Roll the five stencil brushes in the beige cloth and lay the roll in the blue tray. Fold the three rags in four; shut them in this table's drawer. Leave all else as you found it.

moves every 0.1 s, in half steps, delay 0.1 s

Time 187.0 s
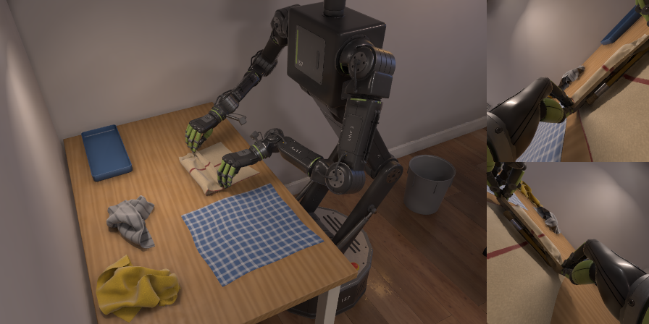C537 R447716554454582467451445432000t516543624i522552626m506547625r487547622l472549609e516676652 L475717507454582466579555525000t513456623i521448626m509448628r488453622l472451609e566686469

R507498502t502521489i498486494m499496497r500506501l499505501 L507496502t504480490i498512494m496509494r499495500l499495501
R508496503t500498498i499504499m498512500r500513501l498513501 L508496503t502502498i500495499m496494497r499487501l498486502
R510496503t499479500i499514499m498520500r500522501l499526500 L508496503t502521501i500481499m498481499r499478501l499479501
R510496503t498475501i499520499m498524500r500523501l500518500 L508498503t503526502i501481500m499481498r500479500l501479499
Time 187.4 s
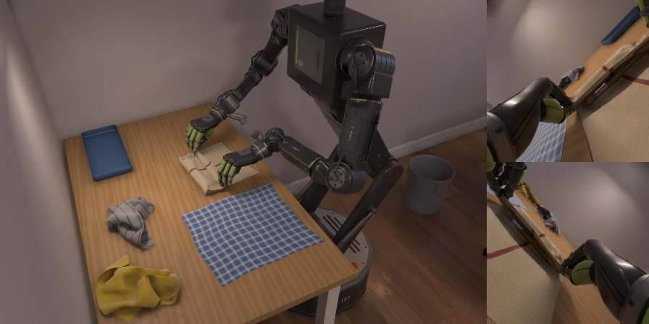C537 R448716554454582467451445432000t517544623i523553626m506549625r487552622l471554610e517676653 L476716507454582466579555525000t512455622i520447626m505446627r487448622l471446610e566686469

R509496501t499476502i498520499r500514499l501510499 L508498503t502525502i500481500m499484499r501486499
R507496502t499490501i499511500m500509500r500507498l502505499 L508496503t501511501i500492500m499493499r501493499l501492499
R507496502t500498500i499503500 L508496503t500502500m500498500l501497500
Li500501500
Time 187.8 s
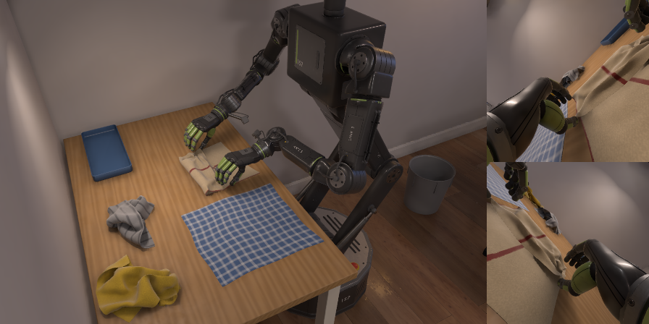C537 R449716555454582467451445432040t515519625i521575625m504573625r487573622l472573610e519676653 L477716508454582466579555525040t515481624i521426625m504426625r487427622l472425609e567686469

Li500501500
hold
hold
R504488500 L504490500
R509478501498500501500 L508480499
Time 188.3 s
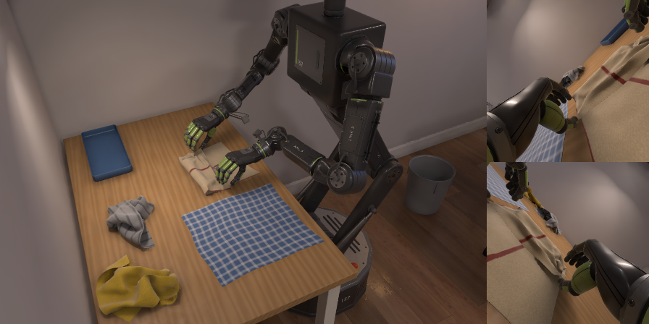C537 R449715555454582467451445432038t515520624i521574625m504574625r487574621l473576609e519675654 L478716508454582466579555525038t515480624i521427625m504427625r487427622l473424609e567686469

R510472503 L511474500
R510472503 L511472502
R510476503 L511476502
R510482503502498499500 L510482503502502499500
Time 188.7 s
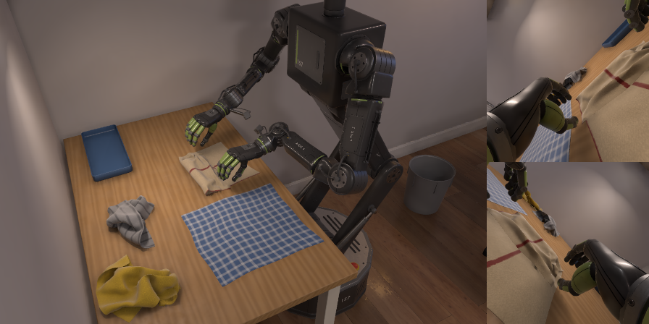C537 R451710556454582466451445432038t515520624i521574625m504574625r487574621l473576609e519674656 L479711509454582466579555525038t515480624i521427625m504427625r487427622l473424609e567686469

R508486503503494497500 L510488503503506497500
R506488504506490493500 L510488505504510494500
R505488507507488491500 L510486505506514489500e499484475
R505488507511486489500 L509488507508518486500
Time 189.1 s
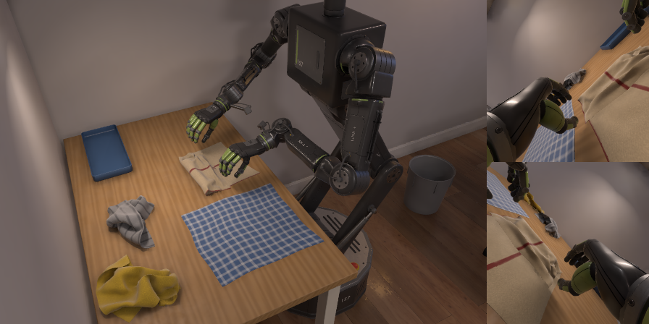C537 R453708556457584466453447429038t515520624i521574625m504574625r487574621l473576609e514669659 L481708510454584469582553523038t515480624i521427625m504427625r487427622l473424609e568685467

R505490507513482489500 L509490507509522484500
R503490507514480486500 L508490505509524484500
R504488509516478485500 L509488507510526481500
R504490509518478485500 L509488507509528479500
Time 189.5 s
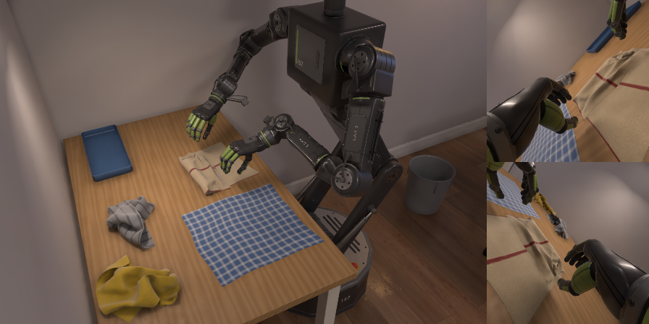C537 R454706558469590469458458420038t515520624i521574625m504574625r487574621l473576609e501655663 L483707512461590481590542513038t515480624i521427625m504427625r487426622l473424609e568681460

R502490510518478485500 L509488507508528477500
R502490510518478486500 L507490508506528478500e479462463
R504490509518478486500 L508492510506528478500e475462465
R505492507520478486500 L508492510506528476500
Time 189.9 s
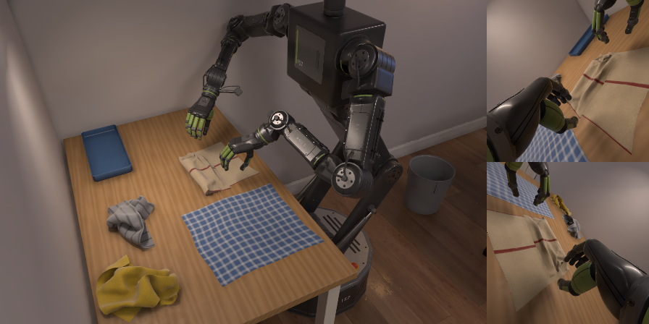C537 R455705561484597479470475408038t515520624i521574625m504574625r487574621l473576609e488638662 L486705514475597494597525493038t515480624i521427625m504427625r487426622l473424609e564672451

R504494505518480486500 L508492510505526479500
R505492502517482489500 L506492509505524479500
R504494505516484492500 L506494509503520480500
R506494504516484492500 L505494507502518482500
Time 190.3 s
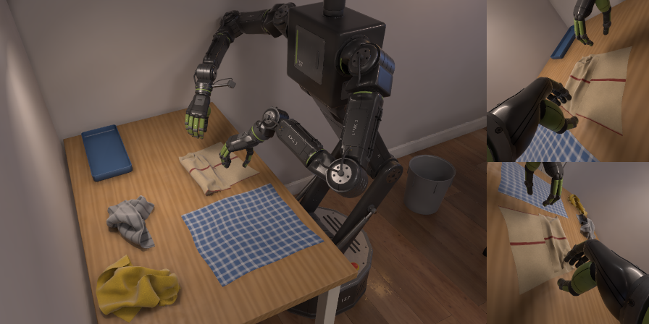C537 R455704563495599491482490402038t515520624i521574625m504574625r487574621l473576609e484636659 L487704516490600500597509476038t515480624i521427625m504427625r487426622l473424609e559666447

R503496503512488493500 L507496506501516487500
R503496501509490496500 L503496503501512491500
R502496499506494498500
hold
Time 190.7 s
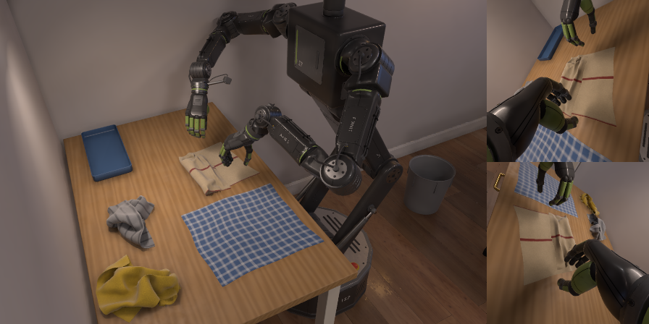C537 R456704564499600499491499400038t515520624i521574625m504574625r487574621l473576609e482636657 L488704517499600500594501467038t515480624i521427625m504427625r487426622l473424609e556664446

R502498499 L504498500
hold
B500501500
B498509500
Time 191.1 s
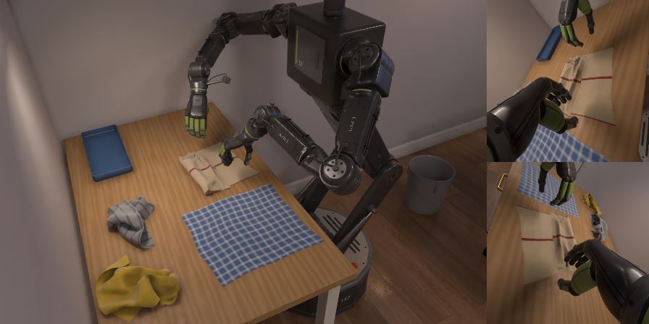C537 R455704564500600500491500400038t515520624i521574625m504574625r487574621l473576609e481636657 L488703517499600501594501466038t515480624i521427625m504427625r487426622l473424609e556664446

B494524501
B491535502
L511498489502500499500 B491537502
L506498493 B494527501
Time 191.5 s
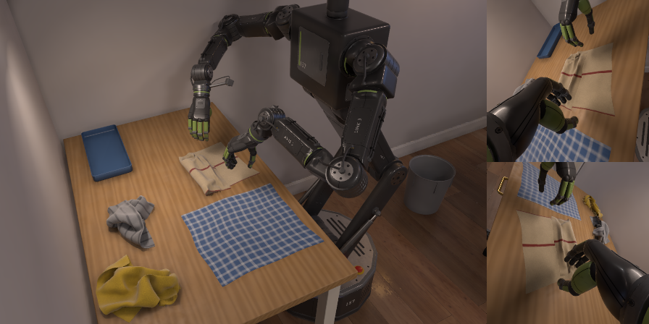C537 R460704558500600499492499400038t515520624i521574625m504574625r487574621l473576609e486636650 L493703511500600500594500466038t515480624i521427625m504427625r487426622l473424609e562663439

hold
hold
hold
hold
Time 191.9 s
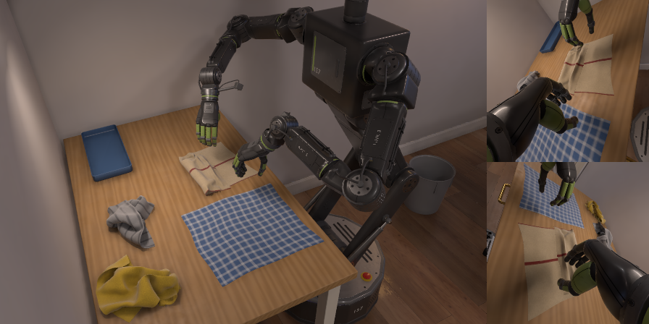C537 R465704551500600500492500400038t515520624i521574625m504574625r487574621l473576609e491636644 L498703505500600501594500466038t515480624i521427625m504427625r487426622l473424609e565664434

hold
L511498489501500502500
hold
hold
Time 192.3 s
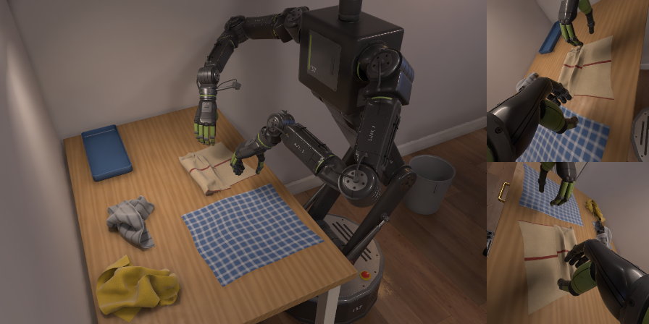C537 R465704551500600500492500400038t515520624i521574625m504574625r487574621l473576609e490636644 L498703504500600501594500467038t515480624i521427625m504427625r487426622l473424609e566663433

hold
hold
R497498497500502500500t500506500i500495500m500495500r500496500l500496500 L491498504500498500500t500495500i500505500m500505500r500506500l500504500
R493498492500506500500 L481498505500496500500
